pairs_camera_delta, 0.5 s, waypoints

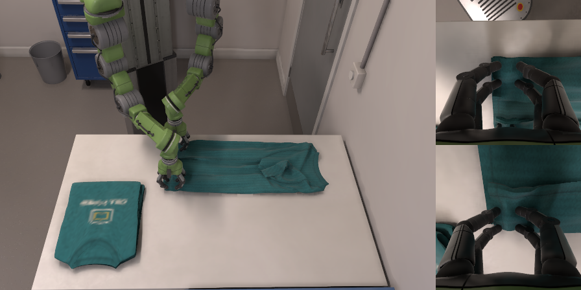R -185 154 1615, -3 66 75, 100 4 1, 23, tips 18 -20 146, 18 19 146, -18 20 146, -18 -21 146. L -180 3 1748, -3 66 75, 100 3 1, 24, tips 18 20 147, 18 -20 146, -18 -20 147, -18 20 146. Base. Camera 1336, 3 -66 -75

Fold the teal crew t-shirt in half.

R: position x=+0 y=+1 z=+1 grip=-23 thumb thumb_x=+0 thumb_y=+19 thumb_z=-7 index index_x=+0 index_y=-26 index_z=-10 middle middle_x=+0 middle_y=-27 middle_z=-10 ring ring_x=+0 ring_y=+26 ring_z=-10 | L: position x=+0 y=+1 z=+1 rotation rx=+0.1 ry=+0.0 rz=+0.0 grip=-24 thumb thumb_x=+0 thumb_y=-20 thumb_z=-7 index index_x=+0 index_y=+25 index_z=-9 middle middle_x=+0 middle_y=+26 middle_z=-10 ring ring_x=+0 ring_y=-26 ring_z=-10 | base forward=+0 left=+0 turn_left=+0.0
